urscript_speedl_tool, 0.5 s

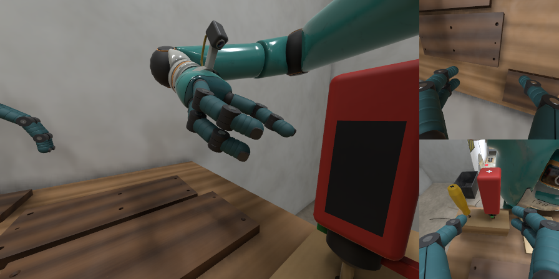R 60 12 151, 60 49 -63, -74 4 -68, 75, tips 0 -46 146, 12 45 147, -12 45 147. L -371 68 239, 27 94 19, -78 33 -54, 101, tips 0 59 145, 12 -58 147, -12 -58 147. Base. Camera 196, 0 14 99, 100 0 0

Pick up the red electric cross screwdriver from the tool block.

speedl(in_tool([0.001, 0.001, 0.013, -0.02, 0.00, 0.00]), a=5) # right
rq_move(103) # right
set_thumb([0.000, 0.000, 0.000]) # right
set_index([0.000, 0.000, 0.000]) # right
set_middle([0.000, 0.000, 0.000]) # right
speedl(in_tool([0.000, 0.000, 0.000, 0.00, 0.00, 0.00]), a=5) # left
rq_move(52) # left
set_thumb([0.000, 0.000, 0.000]) # left
set_index([0.000, 0.000, 0.000]) # left
set_middle([0.000, 0.000, 0.000]) # left
set_base([0.000, 0.000, 0.000])
